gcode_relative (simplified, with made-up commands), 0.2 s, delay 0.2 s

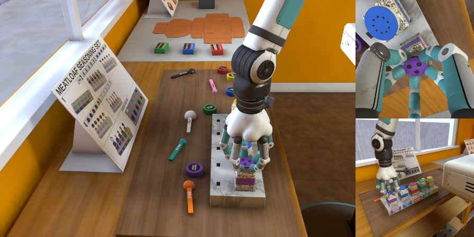R 458 260 120, 1 0 -100, -5 100 0, 31, tips 0 -23 145, 22 -7 144, 14 19 145, -14 19 144, -22 -7 144. Base. Camera 539 928 660, 10 -84 -53, -100 -9 -4

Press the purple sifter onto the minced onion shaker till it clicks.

G91 G1 X0.8 Y0.5 Z4.8 A0.0 B0.0 C0.0 S15.9
